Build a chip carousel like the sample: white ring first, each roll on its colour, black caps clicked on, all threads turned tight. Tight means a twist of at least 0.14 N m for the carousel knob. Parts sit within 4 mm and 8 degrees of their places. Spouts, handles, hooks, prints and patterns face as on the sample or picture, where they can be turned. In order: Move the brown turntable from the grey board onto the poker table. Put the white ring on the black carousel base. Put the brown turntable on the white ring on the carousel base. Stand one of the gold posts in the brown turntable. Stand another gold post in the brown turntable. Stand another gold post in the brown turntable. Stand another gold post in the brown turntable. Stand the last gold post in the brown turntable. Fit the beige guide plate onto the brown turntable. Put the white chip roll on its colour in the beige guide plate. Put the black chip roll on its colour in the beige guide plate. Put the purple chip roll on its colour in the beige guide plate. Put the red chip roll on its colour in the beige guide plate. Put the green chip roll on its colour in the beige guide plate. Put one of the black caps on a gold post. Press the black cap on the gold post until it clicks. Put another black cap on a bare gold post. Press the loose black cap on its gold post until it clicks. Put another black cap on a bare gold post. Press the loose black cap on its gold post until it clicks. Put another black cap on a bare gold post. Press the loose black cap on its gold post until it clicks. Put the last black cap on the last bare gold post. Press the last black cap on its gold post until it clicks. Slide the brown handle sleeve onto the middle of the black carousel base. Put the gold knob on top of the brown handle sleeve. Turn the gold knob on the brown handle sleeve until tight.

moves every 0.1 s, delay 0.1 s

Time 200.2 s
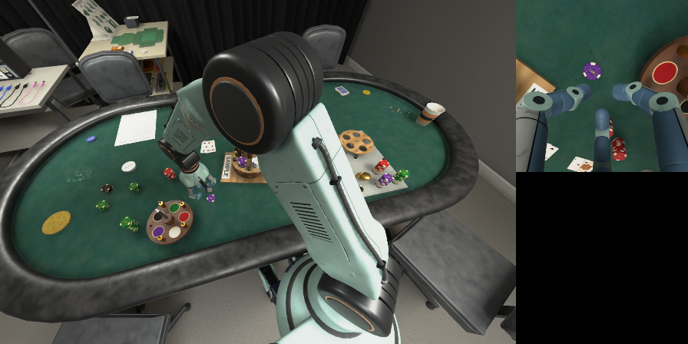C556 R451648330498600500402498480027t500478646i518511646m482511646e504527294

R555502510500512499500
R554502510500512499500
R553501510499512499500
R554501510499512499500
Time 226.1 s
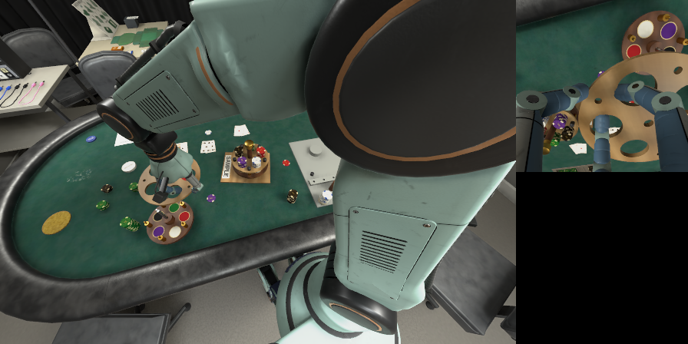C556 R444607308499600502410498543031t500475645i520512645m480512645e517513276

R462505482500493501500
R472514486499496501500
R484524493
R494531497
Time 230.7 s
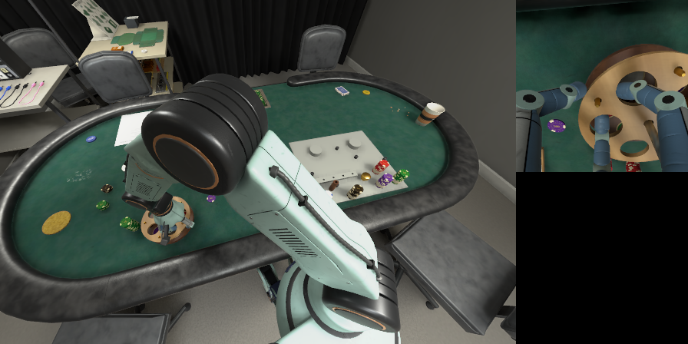C556 R428659301498600501406498533040t500471646i523513646m476514645e487535284

Rt500497501i505503501m496502501
R500498500
R500489500
R503480501t500499500m499501500
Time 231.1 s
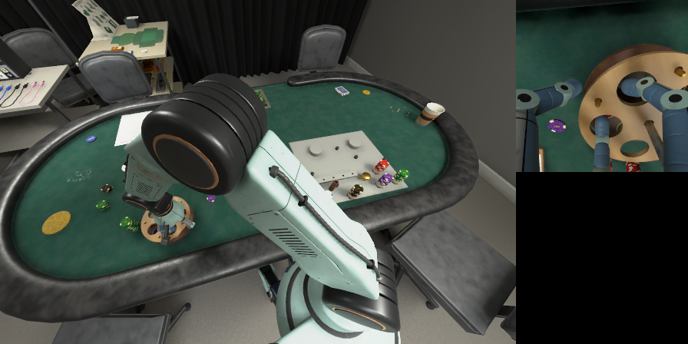C556 R428658301498600501406498533051t500466646i529517647m471517646e488533284

R519480504
R536485508500501500500
R547491510500503500500
R551496511500503499500
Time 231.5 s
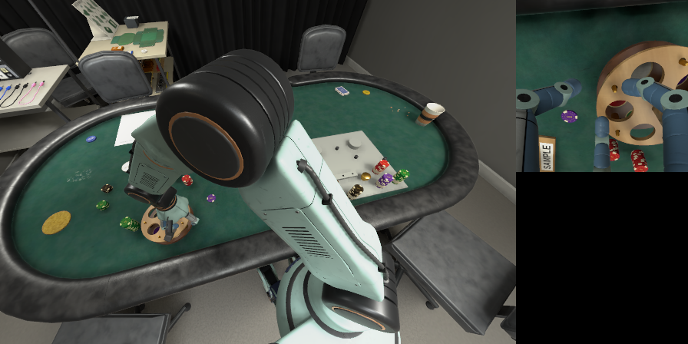C556 R438651303498600501406498534052t500466646i529517647m470517646e498525284

R553498511500503499500
R551498511500503499500
R552498511500503499500
R552499511500503499500
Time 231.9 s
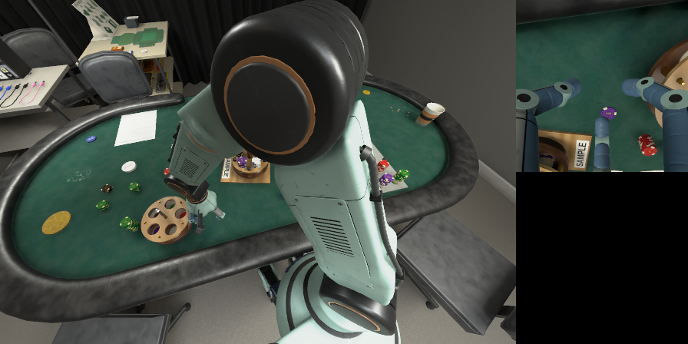C556 R458650307498600501408498538052t500465646i529517647m470517646e508520284

R551499511499503499500
R551499511499504499500
R551499511500503499500
R552499511500503499500
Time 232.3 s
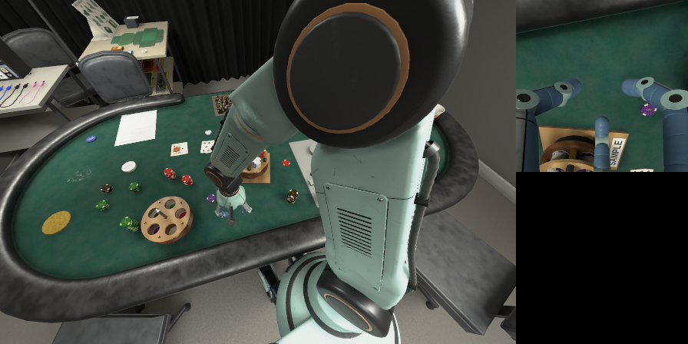C556 R484650312498600500410498543052t500465646i529517647m470517646e523514283

R552498511500503499500
R552498511500503499500
R551499511500503499500
R552499511500503499500
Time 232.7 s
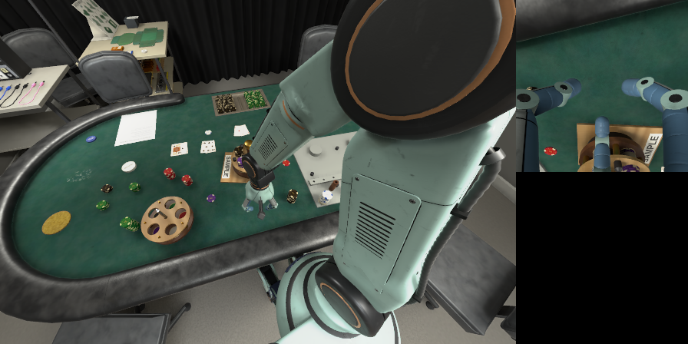C556 R503649316498600500411498546052t500465646i529517647m470518646e530511282

R552499511500503499500
R552499511501504498500
R552499511501503498500
R552499512500503499500
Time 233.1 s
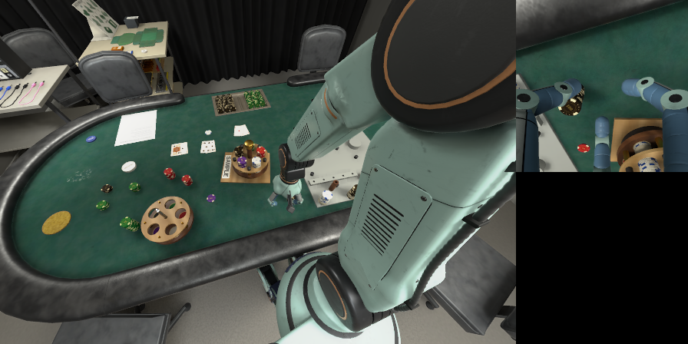C556 R529649320499600500414499551052t500465646i529517647m470518646e538510280

R552499512500503499500
R552499512500503499500
R552499511500503499500
R550500511500503499500
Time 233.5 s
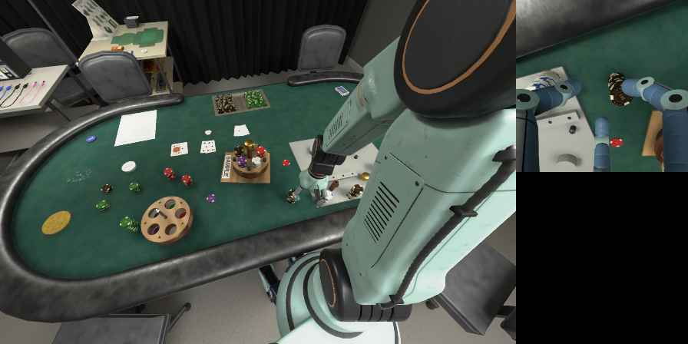C556 R551648325499600500417499555052t500465646i529517647m470518646e543511284

R543501510500503498500
R536503508
R526504506
R516505504
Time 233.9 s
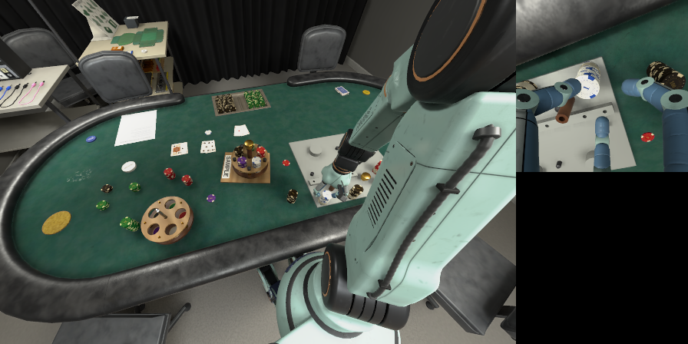C556 R569649328500600500418500558052t500465646i529517647m470517646e549513289

R508503502
hold
hold
hold
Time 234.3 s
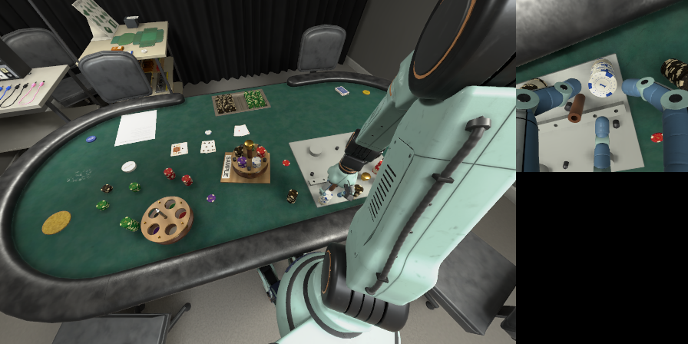C556 R572650329500600500418500558052t500465646i529517647m470518646e550513290

R499510500
R499520500
R500523500
R500521500
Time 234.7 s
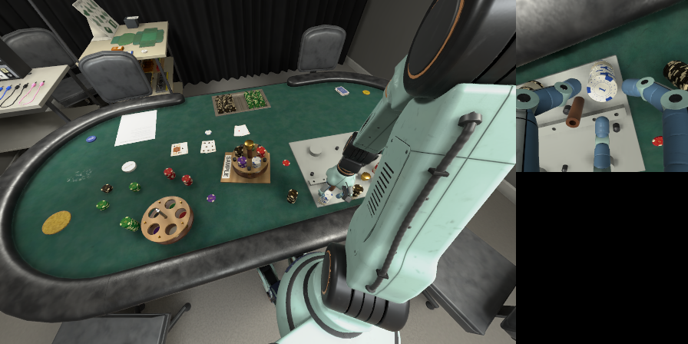C556 R571655329500600500418500558052t500465646i529517647m470518646e552516296

R500518500
R500515500
R500508500
hold
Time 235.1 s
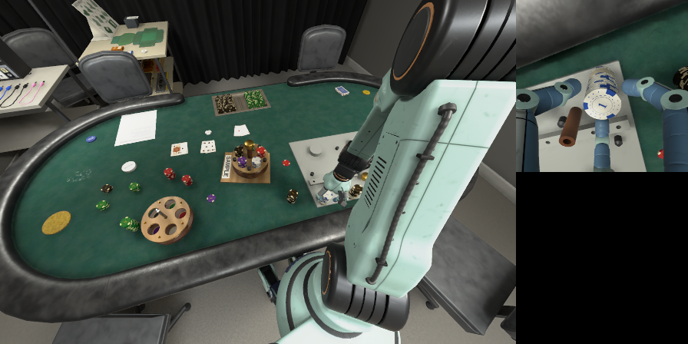C556 R571662329500600500418500558052t500465646i529517647m470518646e554520302

R500500499
Rt500506500i495497500m505497500
Rt500512500i490494500m510494500
Rt500512500i490494500m510494500
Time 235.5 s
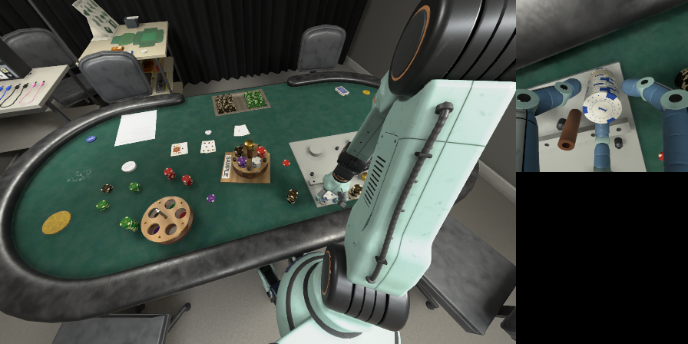C556 R572663329500600500418500558047t500468647i527516647m472516647e554520302

Rt500504499i494497498m505497498
Rt500512494i482490491m517490491
Rt500524487i469482479m530482480
R500499500t500530483i464479473m536479474
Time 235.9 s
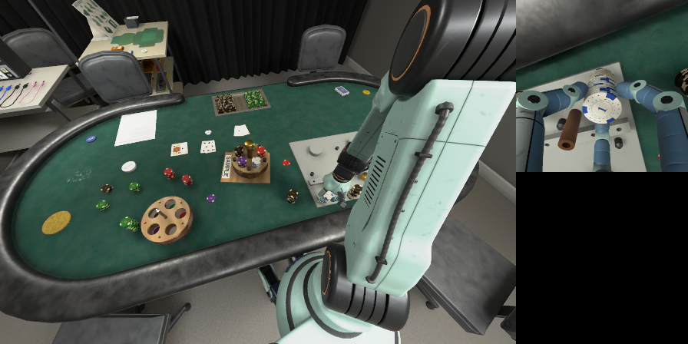C556 R572663329500600500418500558035t500475646i522513646m478513646e554520302

R499493500
R500487500
R500481500
R500478500
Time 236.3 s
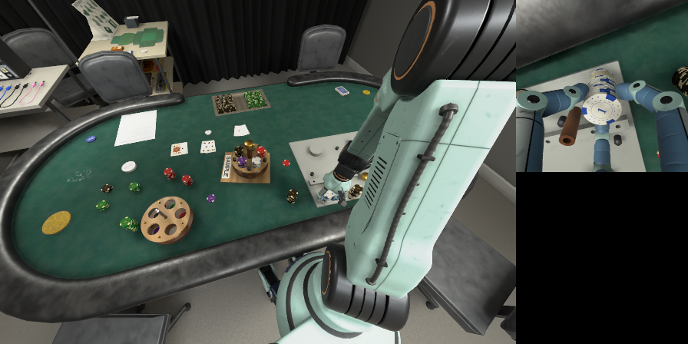C556 R571659329500600500418500558033t500476645i521512646m478513645e552517298

R500479500
R500485500
R500492501
hold
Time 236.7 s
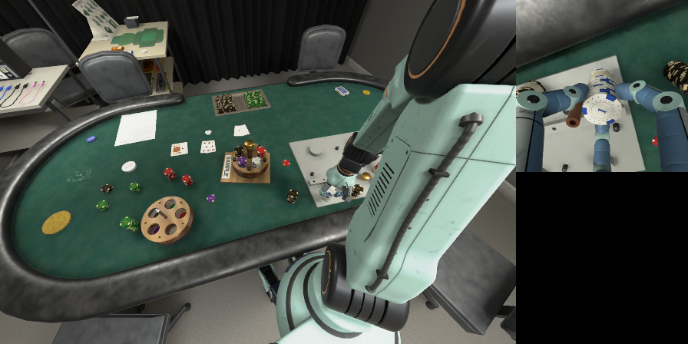C556 R571652329500600500418500558033t500476645i521512646m478513645e550514292

hold
hold
R497489499
R492478498500501500500
